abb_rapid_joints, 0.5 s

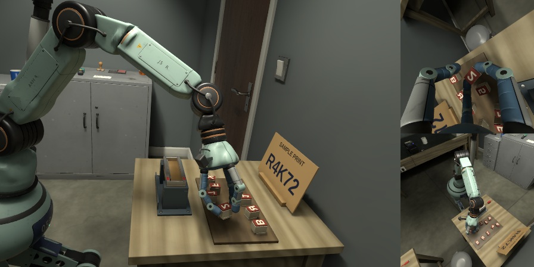R joints 17 18 89 -27 42 -118, 549 -262 85, 26 -46 -85, -41 75 -52, 33, tips 0 -23 146, 22 12 147, -22 12 147. Torso joints 118. Base. Camera 385 -788 458, 14 93 -35, 99 -10 12
MoveAbsJ [17.5,17.8,88.9,-27.4,41.5,-118.0], vmax, fine, tool0;
g_MoveTo 33.2;
Set_thumb [0.0,-23.1,146.2];
Set_index [22.2,12.3,147.4];
Set_middle [-22.0,12.4,147.4];
Set_torso [117.9];
Set_base [0.0,0.0,0.0];

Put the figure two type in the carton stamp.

MoveAbsJ [11.4,10.7,91.6,-30.8,52.1,-105.9], vmax, fine, tool0;
g_MoveTo 17.5;
Set_thumb [0.0,-23.3,146.3];
Set_index [14.2,10.1,144.4];
Set_middle [-13.9,10.9,144.5];
